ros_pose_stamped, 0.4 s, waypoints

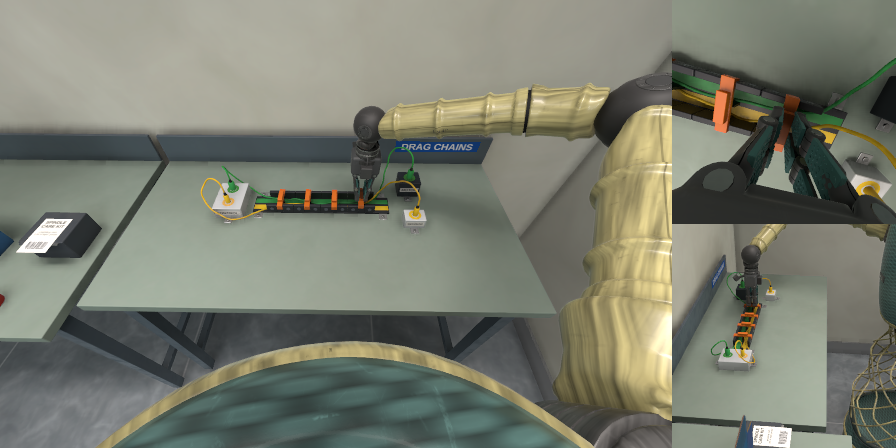R 755 -179 64, 1 3 -100, -15 -99 -3, 13. Base. Head -8 50. Camera 127 -12 668, 64 -9 -76, -14 -99 0
pose: {position: {x: 0.7548, y: -0.1785, z: 0.0636}, orientation: {x: -0.997, y: 0.077, z: -0.004, w: 0.016}}
gripper: {position: 0.0133}
base: {forward: 0.0000, left: 0.0000, turn_left: 0.000}
head: {pan: -0.138, tilt: 0.866}

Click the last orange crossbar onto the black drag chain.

pose: {position: {x: 0.7545, y: -0.1823, z: 0.0534}, orientation: {x: -0.997, y: 0.077, z: -0.002, w: 0.018}}
gripper: {position: 0.0004}
base: {forward: -0.0001, left: 0.0000, turn_left: -0.001}
head: {pan: -0.136, tilt: 0.866}
